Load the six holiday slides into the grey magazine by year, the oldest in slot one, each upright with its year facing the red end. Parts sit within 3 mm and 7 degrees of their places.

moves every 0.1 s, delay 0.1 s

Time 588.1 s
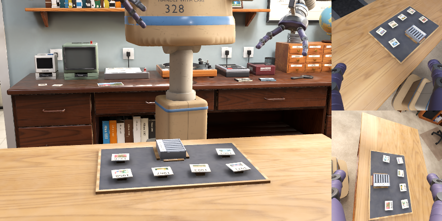C514 R485504544571568480507465407126t500426646i500574647e389476577 L596529554455568442416490554126t500575646i500426647e657478641

B509515583
B508514580
B507513576
B507512570
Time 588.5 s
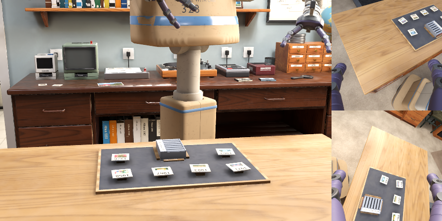C514 R517504538573568498530465411126t500426646i500574647e415476547 L622529574470568433406490532126t500575646i500426647e660478674

B507512566
B506511558
B506509551
B505507543
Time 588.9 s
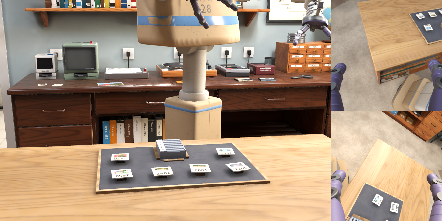C514 R542504539572568512546465418126t500426646i500574647e441476528 L639529595484568428401490513126t500575646i500426647e656478700

B504506534
B502504524
B501502513
hold
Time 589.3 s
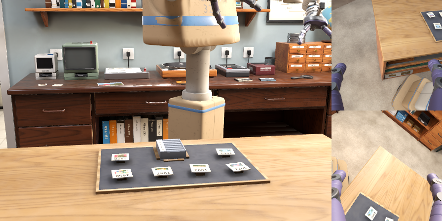C514 R556504542571568519554465424126t500426646i500574647e456476520 L646529607491568427401490503126t500575646i500426647e652478713

hold
hold
hold
hold
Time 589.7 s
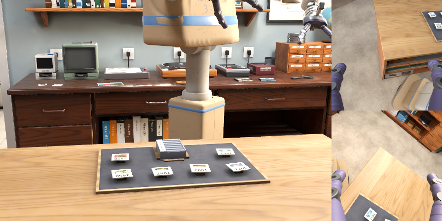C514 R556504542571568520555465424126t500426646i500574647e457476519 L646529608492568427401490502126t500575646i500426647e652478714

R506505491502503502500t500503500i500497500
R513512478504506503500t500512500i500488500
R519522464505511505500
R521531455506516507500t500510499i500489499e527516490
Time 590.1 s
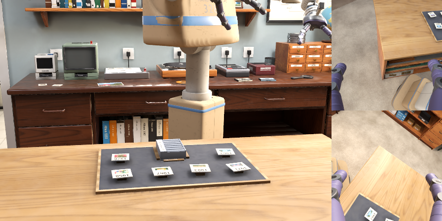C514 R559506537570569519553469421123t500430646i500569647e461479517 L646529608492568427400490502126t500575646i500426647e652478714

R519538451507519508500t500507499i500490499e522514493
R515542451508521507500t500506500i500489500
R511545452508523507500t500505500i500488500
R507548452507525508500t500506500i500487500
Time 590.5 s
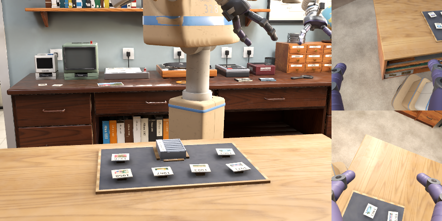C514 R567522517566574511534483408096t500442646i500555646e470485514 L646529608492568427401490502126t500575646i500426647e652478714

R503548454507527508500t500507500i500489500
R499549455508529507500t500508500i500495500
R493552456508531507500t500508500i500497500
R488551459508531507500t500508500
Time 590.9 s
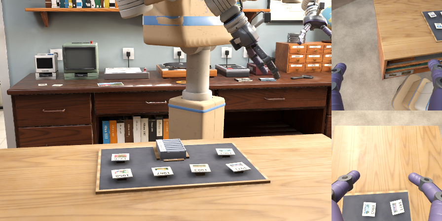C514 R569543497559581498499498400076t500450646i500542647e477493514 L646529608492568427401490502126t500575646i500426647e652478714

R482550460508534508500t500500501i500492499e518529506
R477548462509536508500t500510499i500477496e523541512
R468549467511539510500t500502500i500497500e528547518
R459546472512541511500t500502500i500507501e530541519
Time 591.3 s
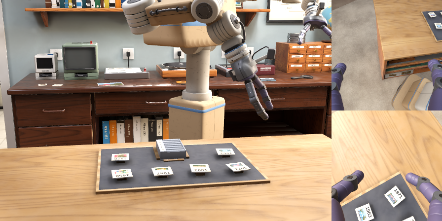C514 R562564479546588485454508412062t500456646i500534646e484504516 L646529608492568427400490502126t500575646i500426647e652478714

R453537482513540512500e529529516
R451527490515537513500t500499500e527516511
R451516499516534513500e525507506
R454508506516530512500e520501502
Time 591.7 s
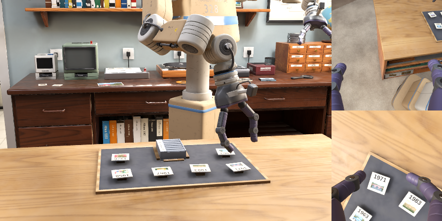C514 R543580470522596485413512452065t500458646i500540647e495517522 L646529608492568427401490502126t500575646i500426647e652478714

R457506512516525512500e513498500
R462509517516521511500e507497499
R474518515512514509500e502505503
R487524509507507505500e500511507
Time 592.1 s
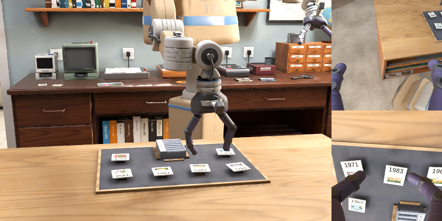C514 R525585475504600504401504489066t500458646i500541647e499517523 L646529608492568427401490502126t500575646i500426647e652478714

R494518505e500509507
R497506502500501501500
hold
hold
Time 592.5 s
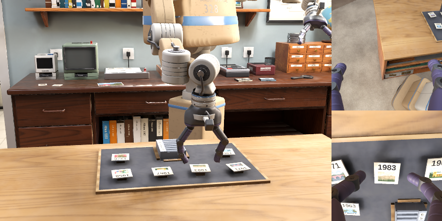C514 R522593477500599511400501495066t500458646i500541647e499520525 L646529608492568427401490502126t500575646i500426647e652478714

hold
hold
R499497502
R499496503
hold
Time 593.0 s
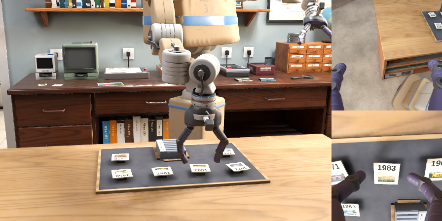C514 R522592477500599511400500495066t500458646i500541647e499520525 L646529608492568427401490502126t500575646i500426647e652478714

hold
R500505501t500501500i500499500
R500513501500500501500t500504500i500494500
R499514501t500501500i500499500
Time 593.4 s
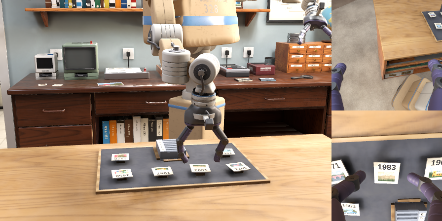C514 R522593477500599511400500495066t500458646i500541647e499520525 L646529608492568427401490502126t500575646i500426647e652478714

R499511501t500509499i500487499
R499506500t500501500i500499500
R499503501t500508499i500488498
R499500501t500498500i500504500
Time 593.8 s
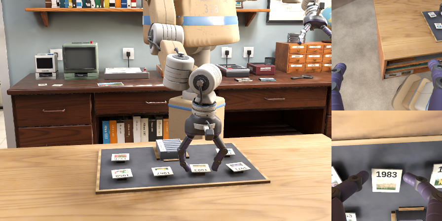C514 R522599477499599511400499496052t500465646i500533646e499520525 L646529608492568427401490502126t500575646i500426647e652478714

hold
Ri500507501
hold
Ri500501500
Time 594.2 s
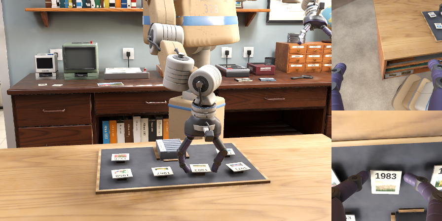C514 R522599477499599511400499496056t500463646i500536646e499520525 L646529608492568427401490502126t500575646i500426647e652478714

R500499502500500499500
R501500502t500505500i500495500
hold
Ri500495500
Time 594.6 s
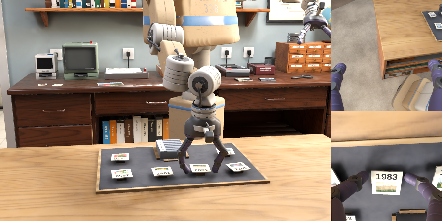C514 R522600477500599511400500496054t500465646i500535646e499520525 L646529608492568427401490502126t500575646i500426647e652478714

Rt500504500i500495500
Rt500504500i500495500
Rt500503500i500495499
Rt500504499i500493498
hold
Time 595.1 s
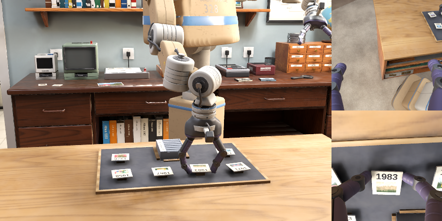C514 R522600477500599511400500496047t500468646i500532647e499520525 L646529608492568427401490502126t500575646i500426647e652478714

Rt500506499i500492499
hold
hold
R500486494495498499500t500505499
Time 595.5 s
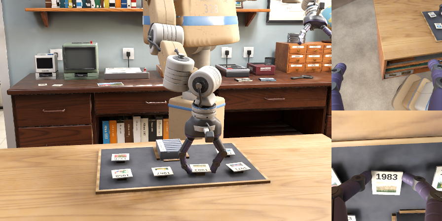C514 R522600477500599511400500496046t500469646i500531647e499520525 L646529608492568427401490502126t500575646i500426647e652478714

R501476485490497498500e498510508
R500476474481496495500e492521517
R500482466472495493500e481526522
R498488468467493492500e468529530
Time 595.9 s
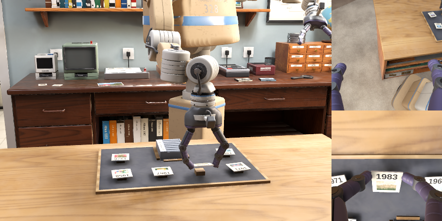C514 R522592468504599490400503491046t500469646i500531647e497525529 L646529608492568427401490502126t500575646i500426647e652478714

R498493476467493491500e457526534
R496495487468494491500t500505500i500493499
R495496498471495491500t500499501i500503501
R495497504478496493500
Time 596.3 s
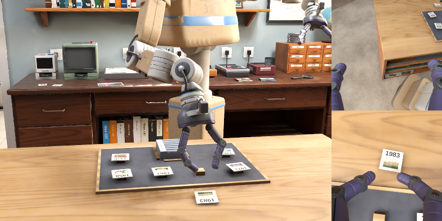C514 R521589458517584449402507480032t500474645i500523646e481535542 L646529608492568427401490502126t500575646i500426647e652478714

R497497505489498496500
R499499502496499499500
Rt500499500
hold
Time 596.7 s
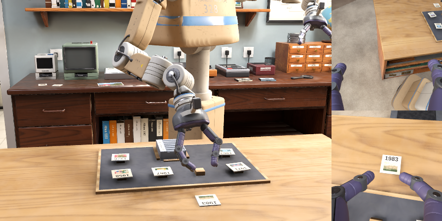C514 R521589458522575438403508476039t500472646i500528647e471538551 L646529608492568427401490502126t500575646i500426647e652478714

hold
R499491501t500492500i500508500
R499485501t500487500i500513500
R499488501
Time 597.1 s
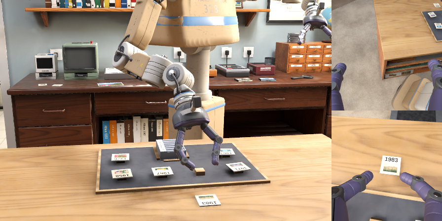C514 R521587458522575438403508475047t500468646i500531647e471537551 L646529608492568427401490502126t500575646i500426647e652478714

hold
hold
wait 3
Rt500498501i500502501
Rt500490503i500510502
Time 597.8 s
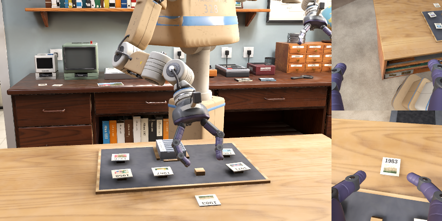C514 R521585458522575438403508476065t500459646i500540647e471537550 L646529608492568427401490502126t500575646i500426647e652478714

Rt500479503i500522502
Rt500474500i500528499
Rt500477498i500524498
Rt500487497
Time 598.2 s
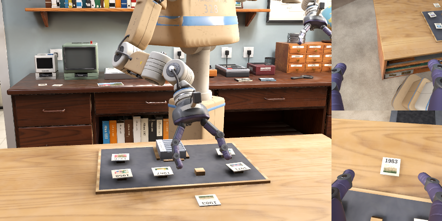C514 R521585458522575438403508476113t500435648i500564648e471537550 L646529608492568427401490502126t500575646i500426647e652478714

Rt500494498
hold
hold
R499498501
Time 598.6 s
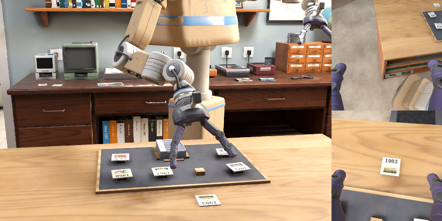C514 R521585458522575438403508476126t500425646i500574647e471537550 L646529608492568427401490502126t500575646i500426647e652478714

R496498501500501500500 B500500502
R493498502 B500499505
R491498502500502500500 B499499508
R488499503500502500500 B499498511
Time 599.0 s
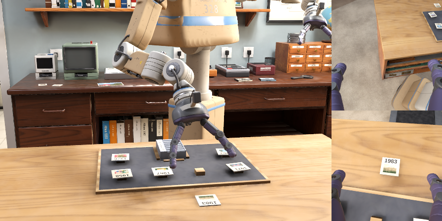C514 R520585458522575438403508476126t500425646i500574647e471537550 L646529609492568427400490501126t500575646i500426647e651478715

R485499503500503500500 B499498513
R482498503500503500500 B499498515
R480499503500503500500 B499498517
R478498504500504500500 B499497520
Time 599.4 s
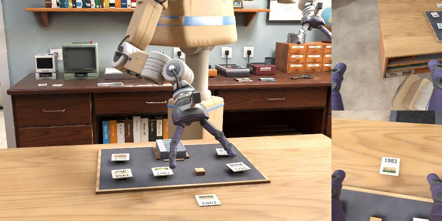C514 R520585458522575438403508476126t500425646i500574647e470538550 L646529613495568427401490497126t500575646i500426647e648478719

R477498505500504500500e487498507 B499497521
R475499505500504500500 B499497522
R474499504500505500500 B498497523
R474499504500505500500 B498497524
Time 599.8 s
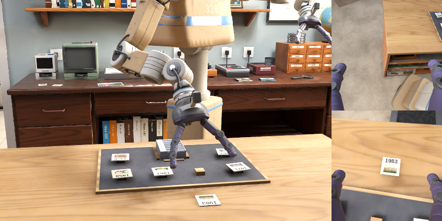C514 R521585458523575438403509475126t500425646i500574647e469537549 L647529619500568427401490491126t500575646i500426647e642478725

R473498505499505500500 B498496524
R473499505500505500500 B499496524
R473499505500505500500e487497509 B499497524
R474499504500505500500 B499497523
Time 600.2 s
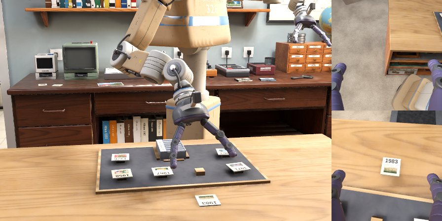C514 R521585458523575438403509476126t500425646i500574647e470537549 L646529627505568427402490484126t500575646i500426647e634478731

R476498504500504500500 B498497522
R477498504500504500500 B498497521
R478499504500504500500 B499497519
R481499504500504500500 B499497517
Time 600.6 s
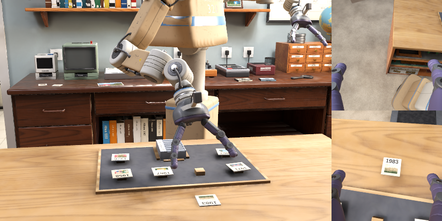C514 R521585458523575438403509475126t500425646i500574647e469536548 L646529633510568427403490478126t500575646i500426647e626478737

R483499503500503500500 B499498516
R485499503500503500500 B499498513
R487498503 B499499511
R491498501 B499499508
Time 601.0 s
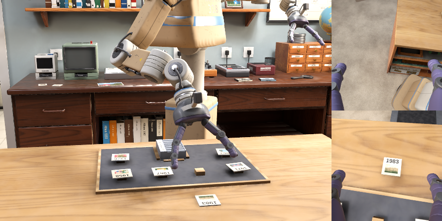C514 R521585458523575438403509476126t500425646i500574647e470536548 L645529637513568428404490474126t500575646i500426647e621478741

R494499501499501501500 B500499505
R497499501e497498500 B500499503
R499499501500501500500
hold
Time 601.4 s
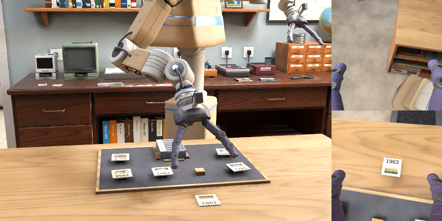C514 R522585458522575438403508475126t500425646i500574647e469535548 L645529639514568428404490472126t500575646i500426647e619478742

hold
hold
R503497493500504505500t500508500i500492500e514505493
R506495485502509510500t500513500i500488500e529509483
R509495477507513515500t500512500i500489500e546509469
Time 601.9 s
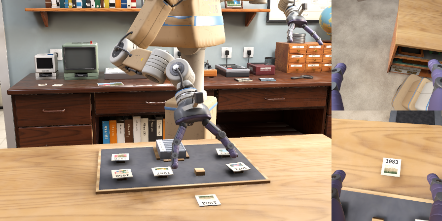C514 R522585457519576437403506477126t500427646i500572647e471536547 L645529639514568428404490472126t500575646i500426647e619478742

R509495474512513518500t500509500i500490499e555501457
R507489474518512517500t500506500i500490500
R503483478522509513500t500505500i500489500
R500476483525505507500t500505500i500489500
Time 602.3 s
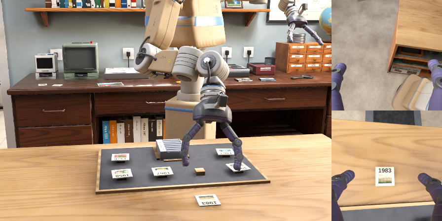C514 R525583447491586450401486494100t500441646i500557647e492537531 L645529639514568428404490472126t500575646i500426647e619478742

R497471489527502501500t500506500i500489499
R496467494527500495500t500507500i500489494
R496467497524498492500t500508500i500488489
R496471500519497490500t500508499i500488485
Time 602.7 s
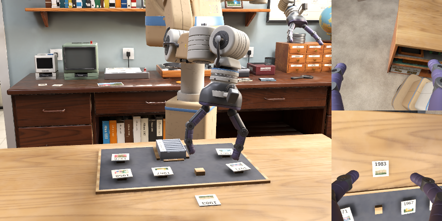C514 R524573442487598486401485492079t500448646i500544645e511521513 L645529639514568428404490472126t500575646i500426647e618478742

R496479502513498491500t500508495i500496493
R498487502507499494500t500508493i500497494
Rt500508490
Rt500505493
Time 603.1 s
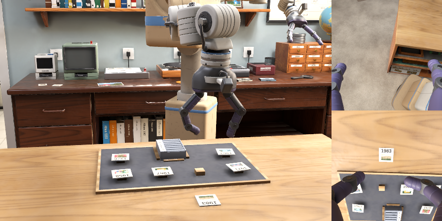C514 R523564442499600507401500487058t500459642i500534633e512507503 L645529639514568428404490472126t500575646i500426647e618478742

Rt500503495
R499499502500500500500t500502496
Rt500503496
Rt500503499i500498499
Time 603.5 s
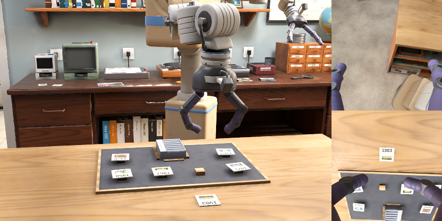C514 R523564442499600507401500487051t500465634i500532631e512506503 L645529639514568428404490472126t500575646i500426647e618478742

Rt500500501i500500499
R500501502t500501499e502503500 L499503502e501505499
R500508502t500501497i500501500e503513502 L499509502e501511499
R499515502e505523503 L500516501e501518498
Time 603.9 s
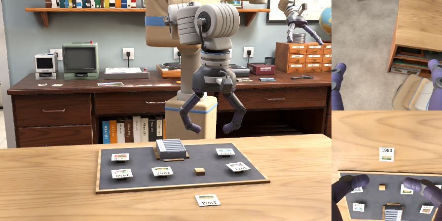C514 R523565442499600507401500487049t500466633i500532630e512507503 L645529639514568428404490472126t500575646i500426647e618479742

R499521502t500500499e505528504 L500522501e501522498
R499524502e504527503 L499525501e501524499
R499523502e504525502 L498524502e501524499
R499519501e503522501 L499520502e501521499
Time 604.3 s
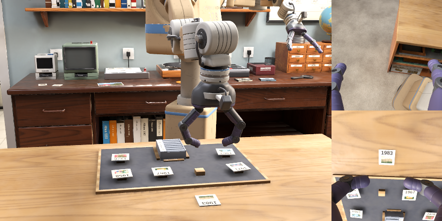C514 R523574442500600507401501487048t500467630i500532630e513517505 L645539639514568428404490472126t500575646i500426647e619487742

R499518501e503521500 L500518502e501520499
R500518502e503522500 L500519501e501521499
R500518502e503522500 L499518501e501522499
R499519502e503522500 L499519502e501522499
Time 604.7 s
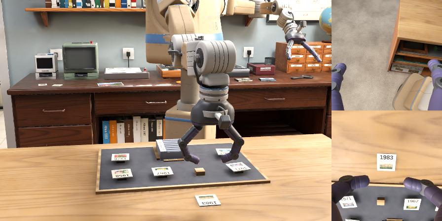C514 R523583442500600507401500487048t500467630i500532630e514527505 L645548639514568428404490472126t500575646i500426647e619496742

R499518502e503521500 L499519502e501522499
R499518502e503520500 L499519501e501522499
R500517501e503519499 L499518501e501521498
R500515501e503519499 L499516501e502520499
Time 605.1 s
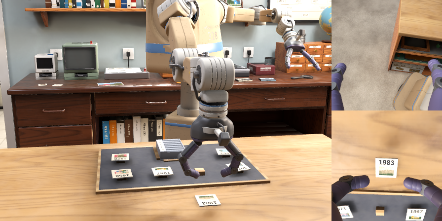C514 R523592442499600507401500487048t500467630i500532630e515537506 L645556639514568428404490472126t500575646i500426647e619505742

R499509502e503516499 L500510502e501516499
R499502502e503507499
Re502500499
L499499501
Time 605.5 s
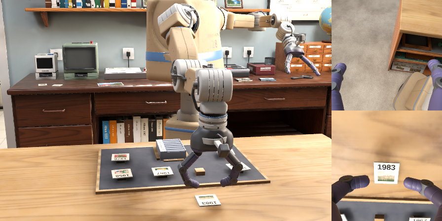C514 R523596442499600507401500487048t500467630i500532630e515543506 L645561639514568428405490472126t500575646i500426647e619512742

hold
hold
R500509502
R500518502500500501500
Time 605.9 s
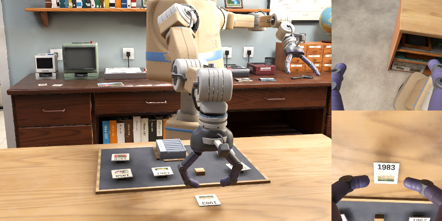C514 R523597442499600507401500487048t500467630i500532630e516543505 L645561639514568428404490472126t500575646i500426647e619512742

R500520502
R500515501
R499510501
R499505502
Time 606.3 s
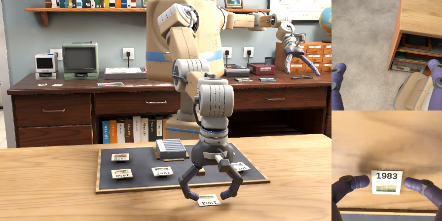C514 R523605442498600507401499487048t500467630i500532630e516543506 L645561639514568428404490472126t500575646i500426647e619512742

R499501502
hold
hold
R499499501
R499501501500500499500
